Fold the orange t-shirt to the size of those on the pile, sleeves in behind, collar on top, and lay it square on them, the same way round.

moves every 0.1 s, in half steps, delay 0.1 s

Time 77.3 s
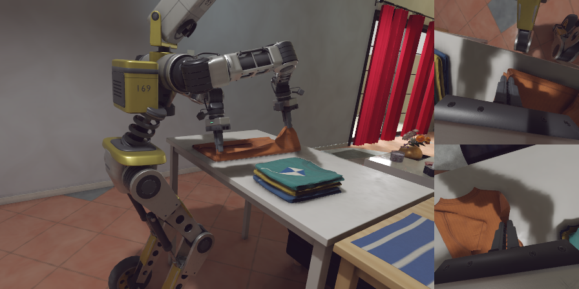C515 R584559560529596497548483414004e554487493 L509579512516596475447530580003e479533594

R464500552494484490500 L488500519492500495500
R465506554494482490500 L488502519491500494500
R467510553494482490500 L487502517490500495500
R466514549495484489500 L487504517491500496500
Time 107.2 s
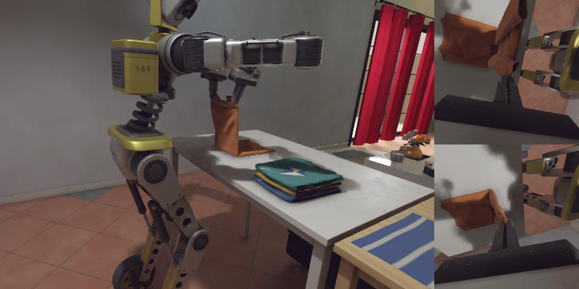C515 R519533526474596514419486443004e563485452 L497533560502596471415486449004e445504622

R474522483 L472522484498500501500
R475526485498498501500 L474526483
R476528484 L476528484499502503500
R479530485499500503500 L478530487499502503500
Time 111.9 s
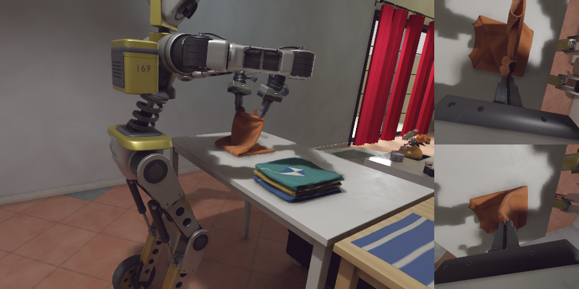C515 R552548546472595512420483442004e563493468 L530548581500595469415484450004e461508615

hold
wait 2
R499498498 L497500499
R490494495 L490494495
R481488488502500499500 L481488488
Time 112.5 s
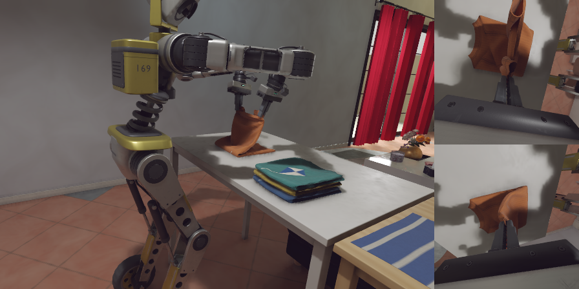C515 R551547546472595512420483442004e563493467 L529547580500595469415484450004e460508615

R472482482502502496500 L472484484502498499500
R468480478 L467482480503498498500
R462482476 L462482476
R461484474502500499500 L459482476501500497500
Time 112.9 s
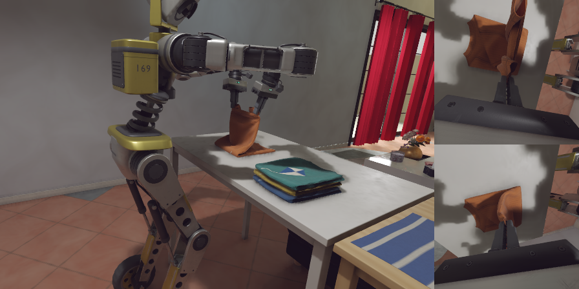C515 R544543541473596513419485443004e564491462 L522544576502596471415486449004e456507617

R458484474 L457484475
R455486471 L455486471
R454490470e499486479 L454490470e488500503
R454492470 L452492471e477500509
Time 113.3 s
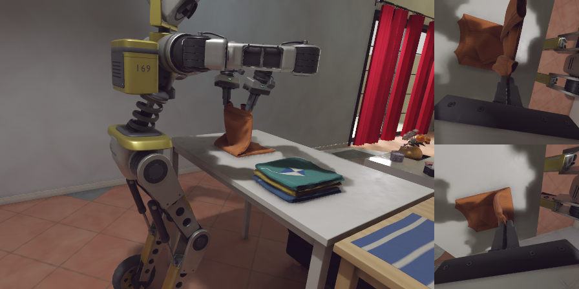C515 R534540535474596514419487443004e564489457 L512540570503596471415487449004e450507620

R453492468 L449494470
R451494469 L452494471
R455498471 L455498471
R458502474 L457502475
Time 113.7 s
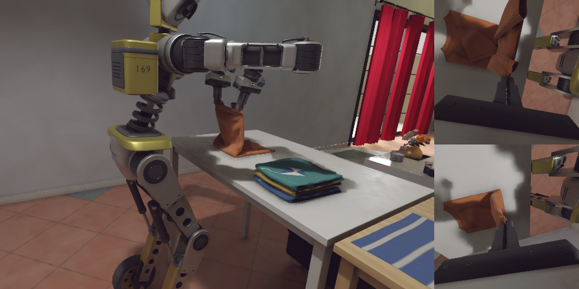C515 R524539529474596514419487442004e563488453 L502539563503596471415487449004e445507622

R462508476498500501500 L460508477
R465512477 L466512479499500503500
R470514481 L470514481
R477512486499498503500 L477512486
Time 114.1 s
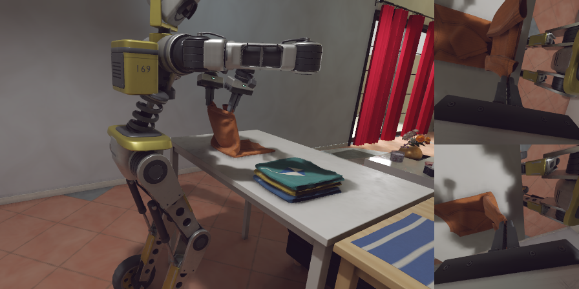C515 R516541524474596514419486443004e563489452 L494542559502596471415486449004e442509622

R494500494 L493500497498500501500
R513486506500500500500 L511486507
R522480513 L523480514
R524480516499500498500 L525480515502500499500
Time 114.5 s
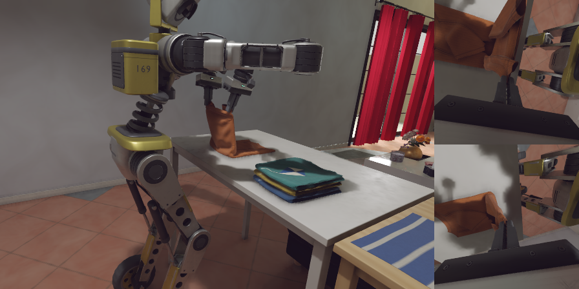C515 R517540524473595514420486442004e563488452 L495540559501595470415485449004e443508622

R526482517 L526480517
R529484517501500497500e500486504 L529484517
R531490521 L532490518
R534498521 L534498521502500499500
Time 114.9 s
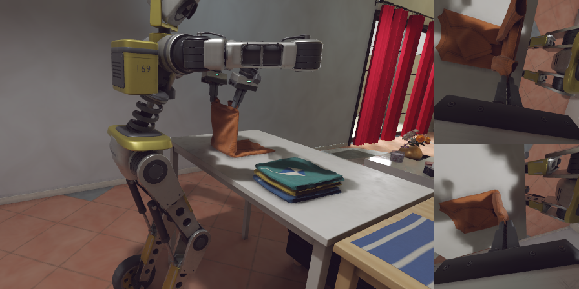C515 R524536528475596514419487442004e563486453 L501536563502596471415486449004e446506621

R537506522 L538506524
R538512524 L540512523
R539520526 L541518524
R542524526 L541524524
